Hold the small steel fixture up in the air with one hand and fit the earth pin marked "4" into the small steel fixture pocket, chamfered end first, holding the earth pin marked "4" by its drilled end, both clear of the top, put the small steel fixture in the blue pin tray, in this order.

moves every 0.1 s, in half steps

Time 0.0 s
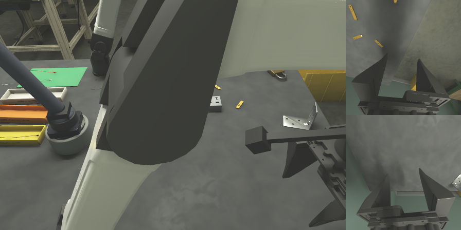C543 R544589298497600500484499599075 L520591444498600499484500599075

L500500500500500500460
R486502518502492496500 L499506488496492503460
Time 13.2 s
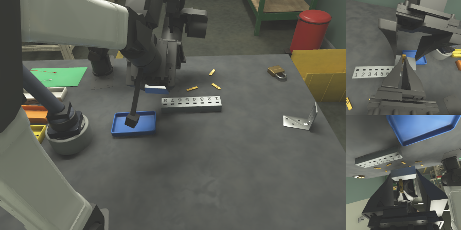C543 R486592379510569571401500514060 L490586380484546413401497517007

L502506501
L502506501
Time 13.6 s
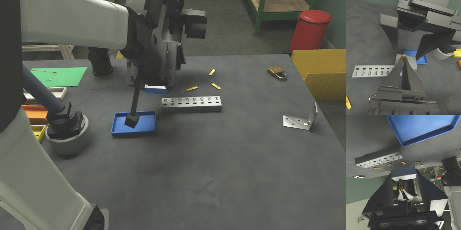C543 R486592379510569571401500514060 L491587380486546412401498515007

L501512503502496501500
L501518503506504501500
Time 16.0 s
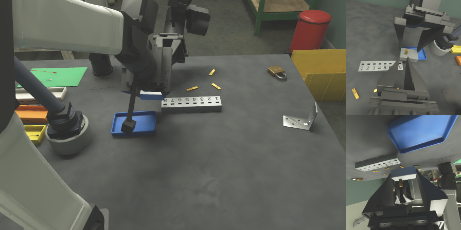C543 R481595375506572569400501507060 L492584387484547413401499517018

R437500475503476499500 L504478531
R446496482504480500500 L503488517
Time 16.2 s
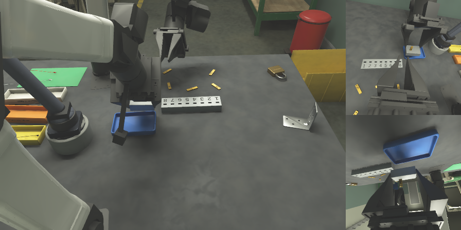C543 R474598369499576565400500500060 L492582389484547413401498517018

R464488495508484497500 L502496510
R485478512513490497500
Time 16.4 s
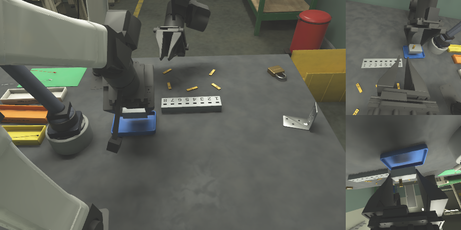C543 R471600366497578562400499496060 L492582390484547413401498517018

R495472522 L503500504
L504500502500500500500
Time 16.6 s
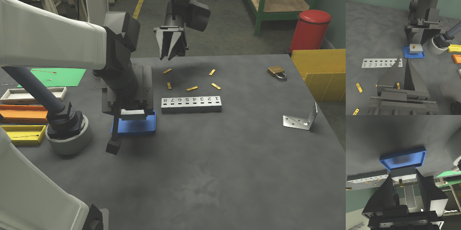C543 R470601366496578562400499495060 L492582390484546413401499517018

R502466528
hold
hold
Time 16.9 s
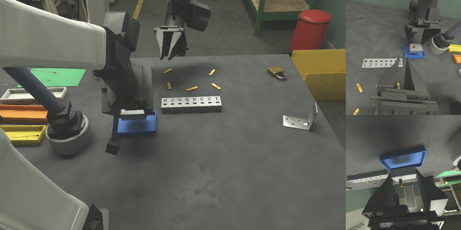C543 R470601366496578562400499495060 L492582390484546413401499517018

hold
R499476533
R495484536520498497500
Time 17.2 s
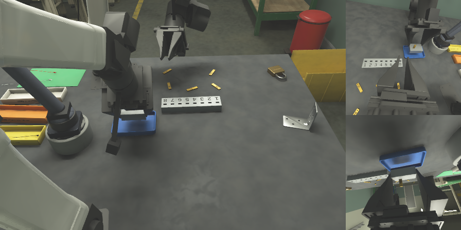C543 R470601366496578562400499495060 L492582390484546413401499517018

R494492538
R497494537520498497500
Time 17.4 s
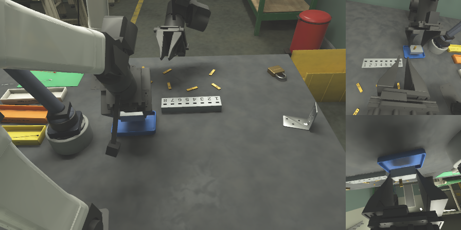C543 R469603366496577563400500494060 L492582390484546413401499517018

R500492536
R502490535
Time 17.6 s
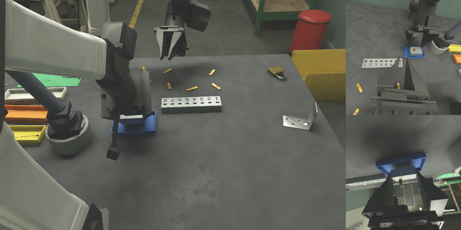C543 R469605367496577564400500494060 L492582390484546413401499517018

R503484533
R503482529516500499500
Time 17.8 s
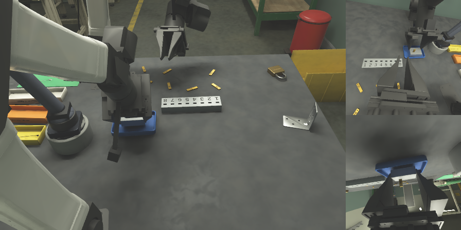C543 R469607367496577564400500494060 L492582390484546413401499517018

R503492515507500499500
R501504503500500500500
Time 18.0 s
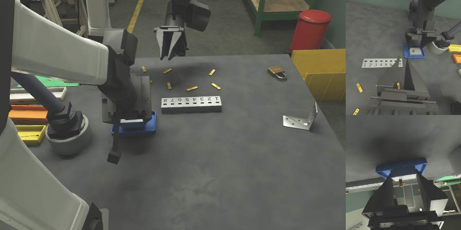C543 R469609366496578562400499494060 L492582390484546413401499517018

R501500503503500499500
R500500504
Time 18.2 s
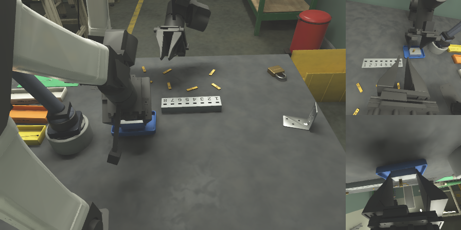C543 R469609366496578562400499494060 L492582390484546413401499517018

hold
hold
R503502504503500499510
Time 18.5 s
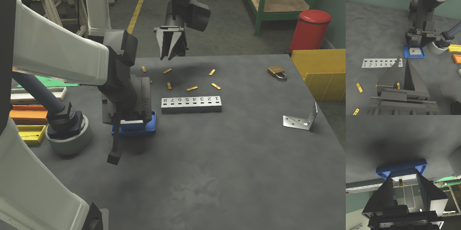C543 R469609366496578562400499494060 L492582390484546413401499517018

R503502504503500499509
hold
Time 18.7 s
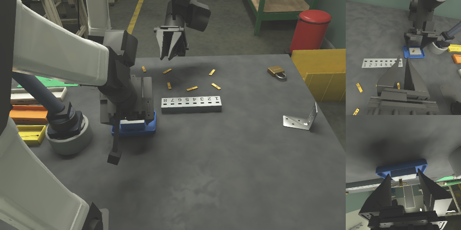C543 R469609366496578563400499494069 L492582390484546413401499517018

hold
R502494501
R504484502
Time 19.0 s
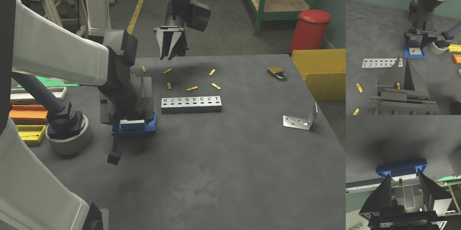C543 R469608366496578563400499494069 L492582390484546413401499517018

R502468501
R502450505
